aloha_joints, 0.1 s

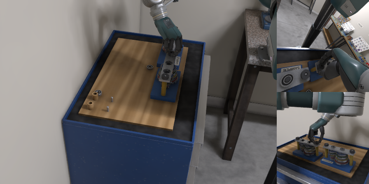R joints 84 57 -95 97 122 -90 -105, 422 -202 126, -2 0 -100, -78 62 2, 19, tips 14 30 124, 23 64 125, 6 64 125, -10 40 61, -21 40 56. Torso joints 862. Base. Camera 334 950 831, 14 -77 -62, -98 -21 3
[1.458, 0.996, -1.660, 1.685, 2.133, -1.563, -1.827, 0.20, 0.014, 0.030, 0.124, 0.023, 0.064, 0.125, 0.006, 0.064, 0.125, -0.010, 0.040, 0.061, -0.021, 0.040, 0.056, 0.862, 0.000, 0.000, 0.000]

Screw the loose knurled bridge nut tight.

[1.557, 1.148, -1.804, 1.801, 2.190, -1.227, -1.512, 0.05, 0.016, 0.041, 0.121, 0.023, 0.058, 0.123, 0.006, 0.059, 0.123, -0.010, 0.040, 0.059, -0.021, 0.040, 0.055, 0.862, 0.000, 0.000, 0.000]
